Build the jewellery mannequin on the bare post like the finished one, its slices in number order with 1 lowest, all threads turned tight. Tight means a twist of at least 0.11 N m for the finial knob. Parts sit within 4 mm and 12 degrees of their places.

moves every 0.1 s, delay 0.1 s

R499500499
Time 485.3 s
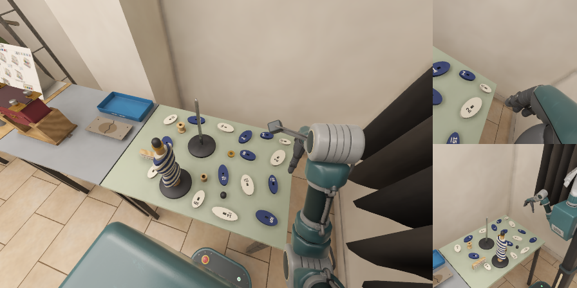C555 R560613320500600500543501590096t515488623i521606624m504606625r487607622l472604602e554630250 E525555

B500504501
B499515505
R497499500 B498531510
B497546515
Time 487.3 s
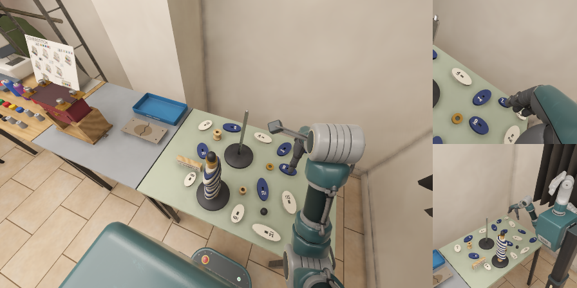C555 R560613320499600499543501590096t515488623i521606624m504606625r487607622l472604602e554630250 E525555

hold
Ri499500500m500493500r500499500
Ri497500500m500467494r500480501l501492504
Ri495500500m501444473r501448487l503463506
Ri495500500m502449457r502437457l507439486
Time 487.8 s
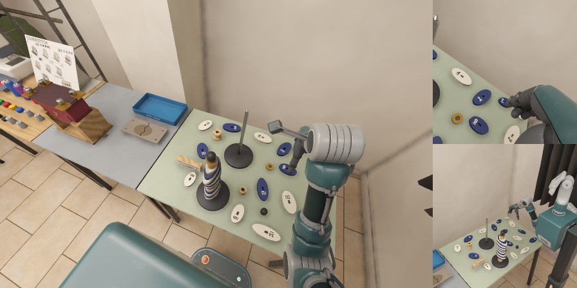C555 R560613320499600499543501590092t515488623i519606624m504585623r487595623l472600605e554630250 E525555

Rm501471460r502457447l506446460
Rr502485460l505472455
Rr501499486l501496473
Rm501500494r500500498l500500491
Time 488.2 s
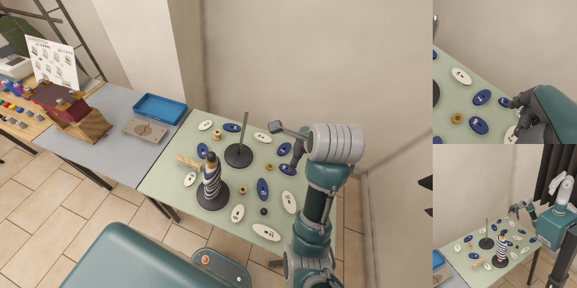C555 R560613320499600499543501590072t515488623i515605624m506544579r490540570l479538567e554630250 E525555

Rr500500498
Rl500500498
hold
Rr500500498l500500498
Rl500500498
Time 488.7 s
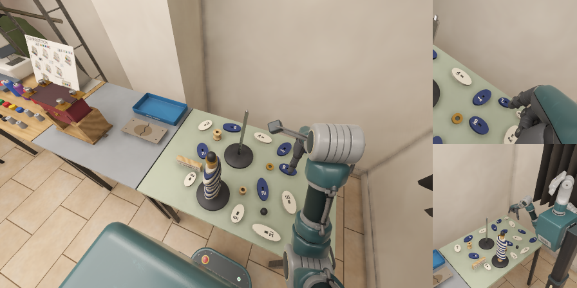C555 R560613320499600499543501590072t515488623i515605624m507544574r490540567l479539561e554630250 E525555

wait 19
R497498502
R493494507502498500500e504497505
R487489514504496500500e509494510
R481484521506495500500e513490515
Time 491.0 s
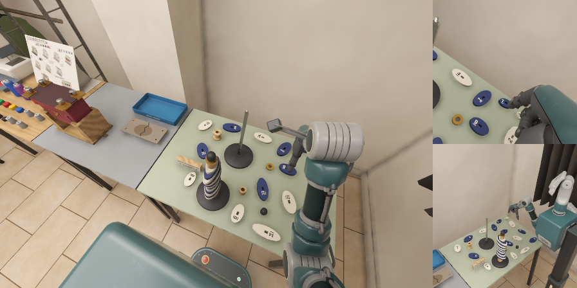C555 R559612321499600500542500591072t515488623i515605624m507544574r490540566l478539560e554629251 E525555

R474479526507493501500e516485520
R467476530508491501500e520480524
R462474531508490501500e523476527
R458474530507490502500e525471529
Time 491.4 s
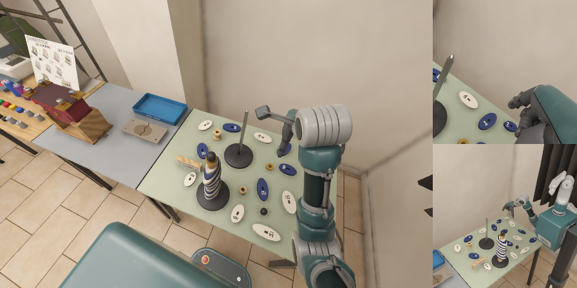C555 R549604332498600509534492594072t515488623i515605624m507544574r490540566l478539560e561623259 E525555

R456476527506490502500e526465530
R456480524504491502500e528460529
R459486521502493502500e528456528
R465491518499495503500e527452525
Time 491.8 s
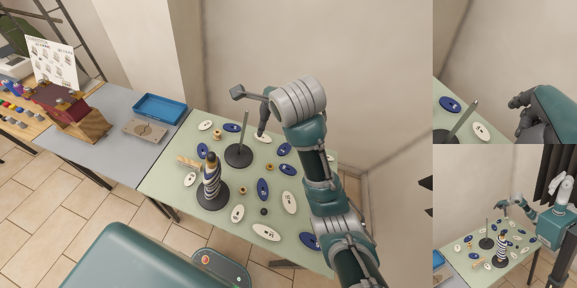C555 R531594345495598517520485597072t515488623i515605624m507544574r490540566l478539560e574605274 E525555

R473496515497498503500e526451521
R482499512496501502500e524448518
R490501511495504502500e522448514
R499502511494507502500e520449510
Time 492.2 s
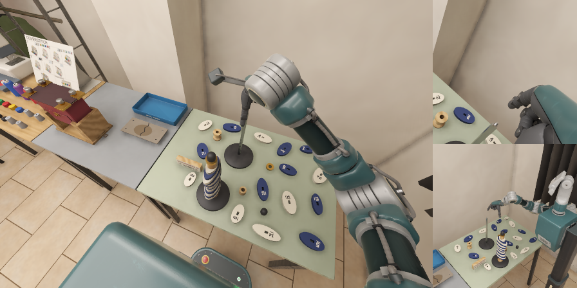C555 R521593350492599513518488598072t515488623i515605624m507544574r490540566l478539560e581590280 E525555

R506502510495509503500e517452506
R512501509496510503500e514457503
R514500508496511502500e513461500
R515499507497510502500e508468500
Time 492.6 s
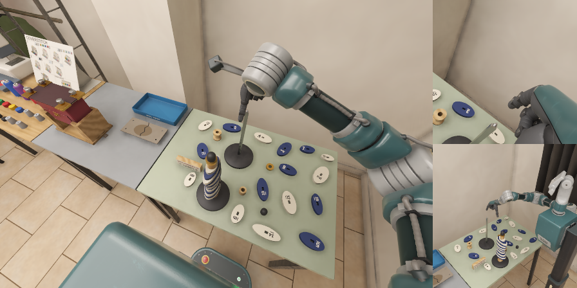C555 R523594354490599507529496596072t515488623i515605624m507544574r490540566l478539560e588570283 E525555

R513498506498509502500e506475499
R510498504499507501500e504482499
R505498502499504501500e503487499
R501499501
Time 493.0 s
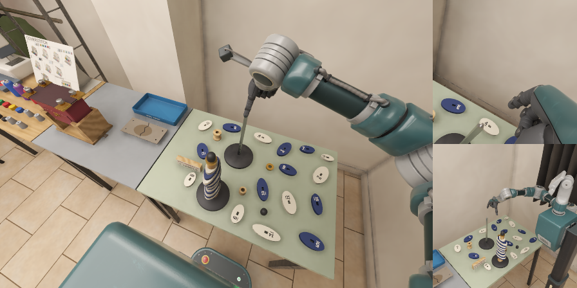C555 R529594357488599505541500591072t515488623i515605624m507544574r490540566l478539560e591559283 E525555

R500499500500501500500
hold
hold
hold
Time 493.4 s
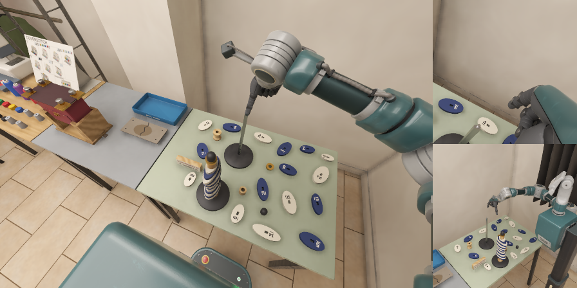C555 R530593357488599505543501590072t515488623i515605624m507544574r490540566l478539560e591557283 E525555

hold
R497500499
R496500499
hold
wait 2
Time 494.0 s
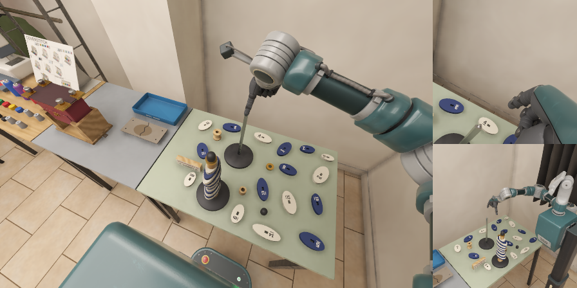C555 R529593357488599505543501590072t515488623i515605624m507544574r490540566l478539560e591557283 E525555

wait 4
B503502507
B509505521
R498500500 B517510540
B524514556
